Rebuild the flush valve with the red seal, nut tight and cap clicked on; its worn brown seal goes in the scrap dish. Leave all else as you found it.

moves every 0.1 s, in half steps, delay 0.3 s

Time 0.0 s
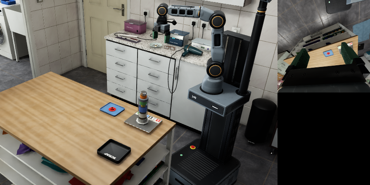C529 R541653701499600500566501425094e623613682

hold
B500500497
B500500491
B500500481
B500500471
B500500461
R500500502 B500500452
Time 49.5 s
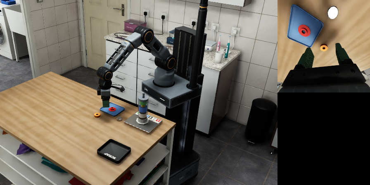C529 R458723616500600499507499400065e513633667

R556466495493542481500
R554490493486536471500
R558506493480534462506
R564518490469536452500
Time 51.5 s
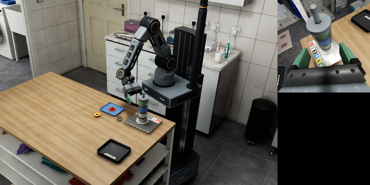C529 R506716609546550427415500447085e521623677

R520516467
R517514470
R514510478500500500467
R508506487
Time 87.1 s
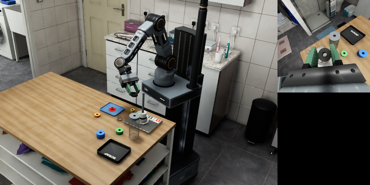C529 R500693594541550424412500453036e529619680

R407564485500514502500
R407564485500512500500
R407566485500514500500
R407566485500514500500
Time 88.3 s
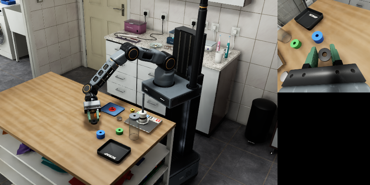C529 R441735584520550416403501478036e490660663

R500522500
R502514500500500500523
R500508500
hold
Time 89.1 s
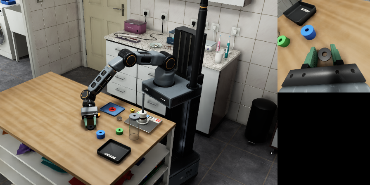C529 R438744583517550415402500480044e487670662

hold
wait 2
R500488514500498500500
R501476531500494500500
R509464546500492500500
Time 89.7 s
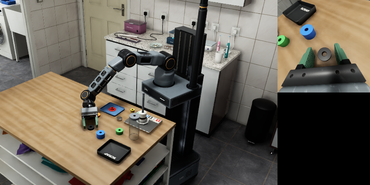C529 R437744583517550415402500480059e487671662

R522462552500490498503
R545462550500486500500
R568468542500486500500
R589476529500486500500
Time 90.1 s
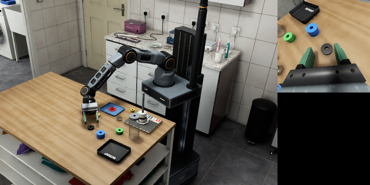C529 R439739590521550416403500476059e487666665

R604482519500486500500
R609486516500486498500
R611486514500486498500
R609484514500486500500
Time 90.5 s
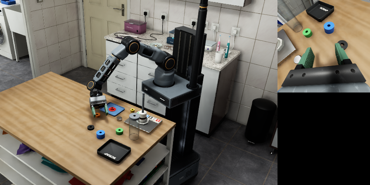C529 R453733598528550418406500467062e492652669

R609486514500486500500
R611486514500486500500
R609486514500486500503
R605486515500486498500
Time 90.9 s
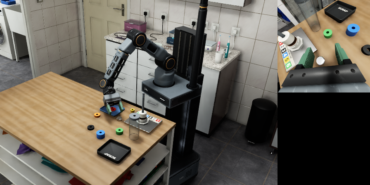C529 R476730601536550421409500458062e501640670

R597488514500488498500
R573490510500490500500
R548494506500492500500
R524498504
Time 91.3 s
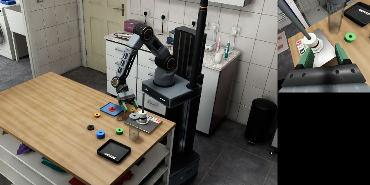C529 R498727605543550425413500450065e511632670

hold
hold
hold
R506502489
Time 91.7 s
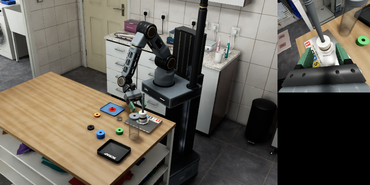C529 R507726606546550427415500447065e516628671

R514506476
R520510467
R520512467
R519510471
R516508478500500500472
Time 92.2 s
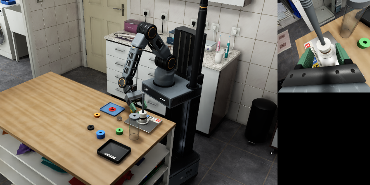C529 R509727603546550427416500446065e516629669

R508504487
R503502494
R500500498
hold
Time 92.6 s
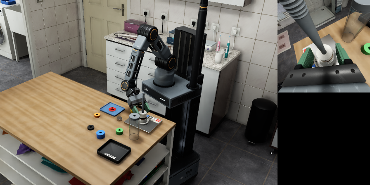C529 R513729597547550427416500446065e517631665

hold
hold
hold
R500500500500500500493
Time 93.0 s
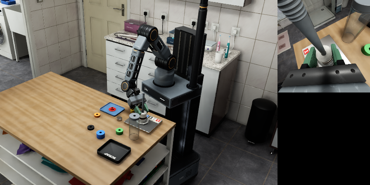C529 R513729597546550427416500446042e517631664

R500500500500500500504
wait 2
R500482500
R500464500
R500442500
R500428500
R500420500
R500418500
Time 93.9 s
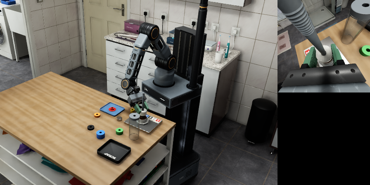C529 R513724597546550427415500447042e519629666

R498418498
R498420498
R500420500
R498424500
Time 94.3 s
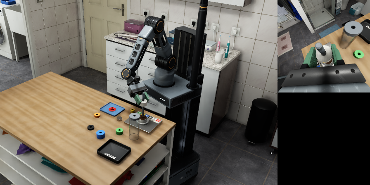C529 R513707597546550427415500447042e527621675

R498442500
R498460498
R500480498
hold
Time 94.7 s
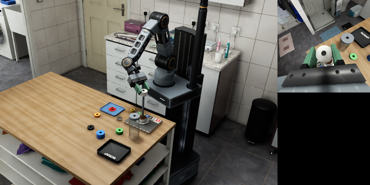C529 R513691597546550427416500446042e534616683

R500500500
hold
R498500502
R490494511500502500500
R481490519500504500500
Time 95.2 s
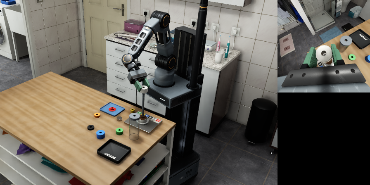C529 R513688597546550427416500446042e536616685

R470498521500506500500
R461512514500506500500
R454536499500506500500
R445554487500508500500
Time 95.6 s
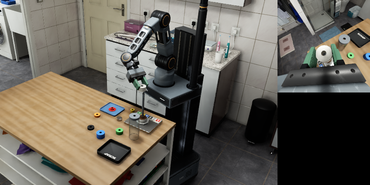C529 R510686599545550426415500448042e537615687

R438568480500510500500
R433574477500510500500
R431578477500510500500
R431578477500510500500
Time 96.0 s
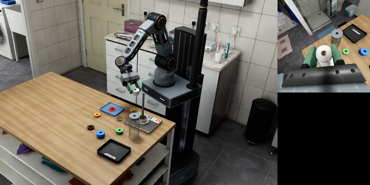C529 R500695598541550424412500452042e530618683

R431578479500510502500
R431578479500510502500
R431580477502510500500
R431578477500512500500
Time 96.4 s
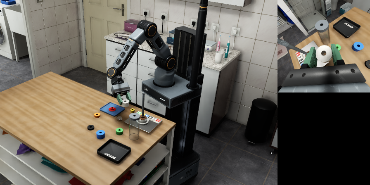C529 R486711593536550421409501458042e516627673

R433574477500510500500
R440568480500510502500
R456560485
R473552492500504500500
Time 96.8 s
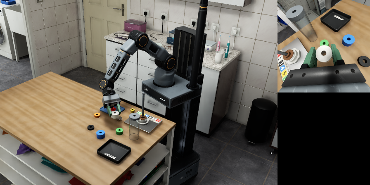C529 R471728588531550419406501465042e504641665

R488540496500502500500
R496530499
R500520500
R500514500500502500523
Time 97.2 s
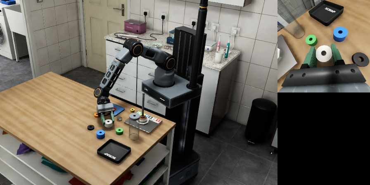C529 R463740585528550418405500468042e496653661

hold
hold
hold
hold
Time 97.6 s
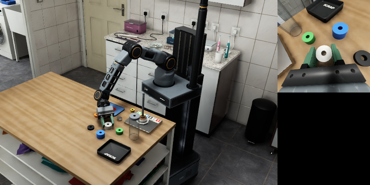C529 R463743585527550417405500469042e495656660

hold
hold
hold
hold
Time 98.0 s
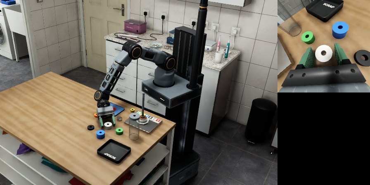C529 R463744585527550418405500469064e495657660

hold
R499484508500496500500
R502466514500494500497
R508448524500492500500
R523442530500490500500
R543448535500488500500
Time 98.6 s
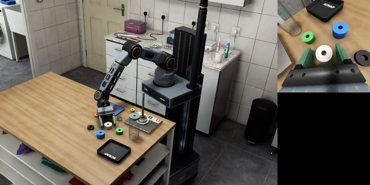C529 R463743586527550418405500468065e495656661

R561460536500488500500
R581478536500486500492
R596490532500486498487
R604498531500488498500
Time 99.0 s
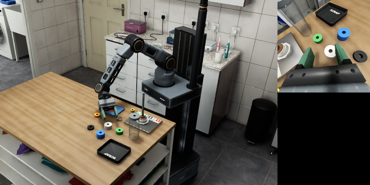C529 R467732592532550420407500462062e499646665

R604500531500488500495
R598500530500488500500
R591500527500488500500
R569500521500490500500
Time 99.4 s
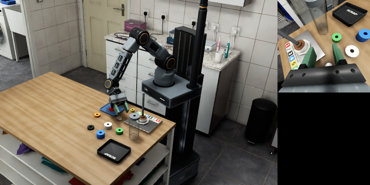C529 R486729599539550423411500454049e506636668

R546500514
R523500506500496498500
R508502501500498498497
hold
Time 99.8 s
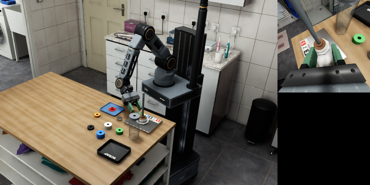C529 R504729605545550426415499448044e513631669

hold
hold
hold
hold
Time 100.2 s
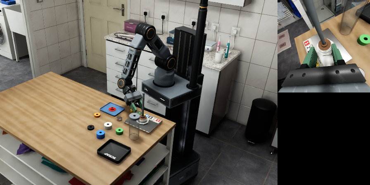C529 R507729606546550427415500447042e514630669

R508502489
R514506478
R519510469
R520512467
R517510470
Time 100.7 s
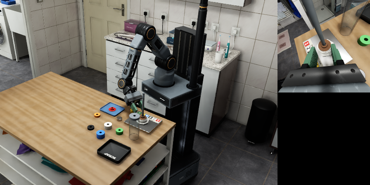C529 R508729604546550427415500447041e514630669

R514508476500500500478
R510504485
hold
hold
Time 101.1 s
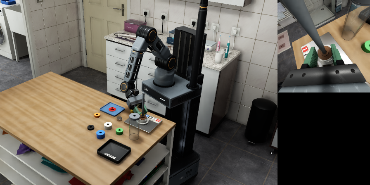C529 R512732598547550427416500447041e516632664

hold
hold
R500500500
R500500500500500500494
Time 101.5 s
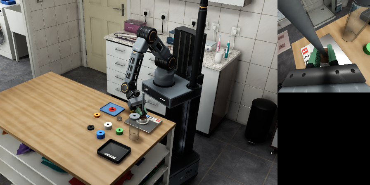C529 R513732597547550427415500447023e516633663

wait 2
R500482500
R500460500
R500438500
R500424500
R498414498
R498412500
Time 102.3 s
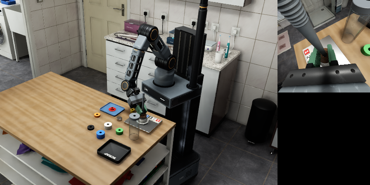C529 R513727597546550427415500447023e518630665

R500414500
R500414498
R498414498
R498420498
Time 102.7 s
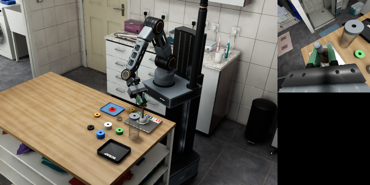C529 R513709597546550427415500447023e526622674

R498436498
R498454498
R498476498
hold
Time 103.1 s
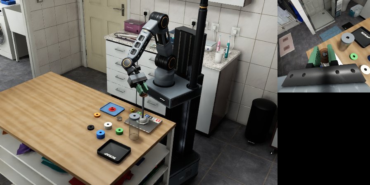C529 R513694597547550427416501446023e534617683

hold
hold
R496492497500502502500
R493484493502504502500
R483492481
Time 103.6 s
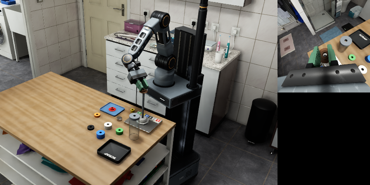C529 R513687596547550427416500447023e536616685

R471508469502504500500
R455528450504506501500
R443538438504508503500
R437544429504508503500
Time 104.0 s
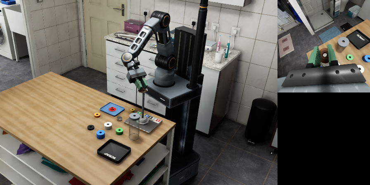C529 R511686594545551427415500448023e536616685

R433546428504510503500
R431546428506510503500
R433544428505510505500
R431546426503510505500
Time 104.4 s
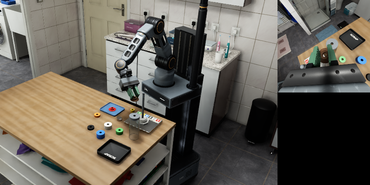C529 R499694580540554426412500452023e527622674

R433546426504510503500
R437548427504510503500
R443552426506508503500
R456562424506510503500
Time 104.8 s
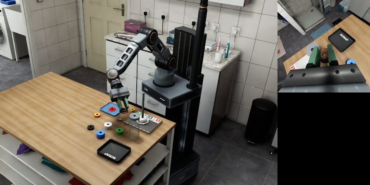C529 R485703565534557426409500458023e517634661

R470572424506510503500
R489578429504510503500
R503584434504510503500
R510580441504510503500
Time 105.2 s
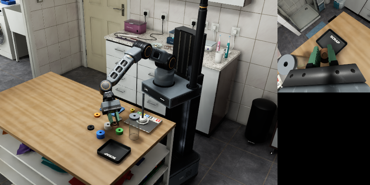C529 R475715549529561426407500464023e509651649

R512570451504508503500
R509560471
R504554487
R501540496
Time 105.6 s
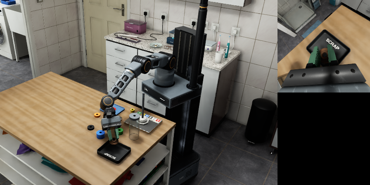C529 R475731536523564427405500470023e508671640

R500526500
R500512500
hold
hold
